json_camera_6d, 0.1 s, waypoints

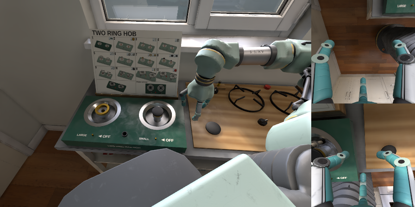R 160 22 563, 0 66 75, 80 46 -39, 75, tips 0 -46 146, 39 23 147, -39 23 147. L -503 90 284, 0 66 75, 90 -32 28, 142, tips 0 82 147, 71 -41 147, -71 -41 147. Base. Head -25 49. Camera 560, 0 -66 -75
{"right": {"position": [0.160, 0.022, 0.563], "rotation": [0.603, -0.599, 0.527, 0.798, 0.456, -0.395], "gripper": 0.075, "thumb": [0.000, -0.046, 0.146], "index": [0.039, 0.023, 0.147], "middle": [-0.039, 0.023, 0.147]}, "left": {"position": [-0.503, 0.090, 0.284], "rotation": [-0.429, -0.679, 0.596, 0.903, -0.322, 0.284], "gripper": 0.142, "thumb": [0.000, 0.082, 0.147], "index": [0.071, -0.041, 0.147], "middle": [-0.071, -0.041, 0.147]}, "base": [0.000, 0.000, 0.000], "head": [-0.443, 0.849]}

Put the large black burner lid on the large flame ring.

{"right": {"position": [0.169, 0.018, 0.556], "rotation": [0.602, -0.600, 0.527, 0.799, 0.452, -0.397], "gripper": 0.078, "thumb": [0.000, -0.047, 0.146], "index": [0.041, 0.024, 0.147], "middle": [-0.041, 0.024, 0.146]}, "left": {"position": [-0.503, 0.090, 0.284], "rotation": [-0.430, -0.679, 0.595, 0.903, -0.323, 0.284], "gripper": 0.142, "thumb": [0.000, 0.082, 0.147], "index": [0.071, -0.041, 0.147], "middle": [-0.071, -0.041, 0.147]}, "base": [0.000, 0.000, 0.000], "head": [-0.435, 0.849]}
